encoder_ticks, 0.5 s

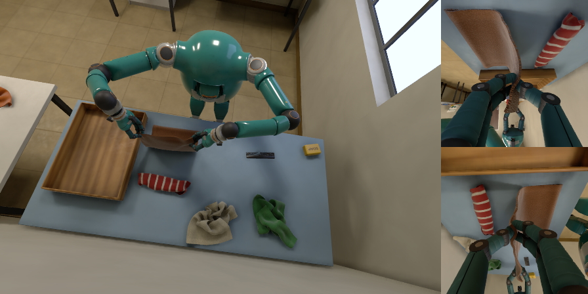R joints 82 78 -28 100 105 -103 -135, 494 -277 234, 6 28 -96, -100 -1 -7, 0, tips 0 -6 146, 12 3 146, -12 4 148. L joints 103 59 -64 107 -73 55 67, 489 -31 204, 6 -68 -73, 100 0 8, 0, tips 0 7 146, 12 -4 147, -12 -4 147. Torso joints 413. Base. Camera 864 63 1117, -38 5 -92, -12 99 10
2983,2936,1734,3188,3237,876,508,0,0,-6,146,12,3,146,-12,4,148,3225,2719,1325,3266,1214,2670,2807,0,0,7,146,12,-4,147,-12,-4,147,413,0,0,2048

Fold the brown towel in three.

2967,3026,1825,3250,3388,865,563,0,0,21,129,12,-17,135,-12,-20,134,3260,2780,1379,3383,1256,2669,2902,0,0,-20,129,12,17,135,-12,17,136,413,0,0,2048
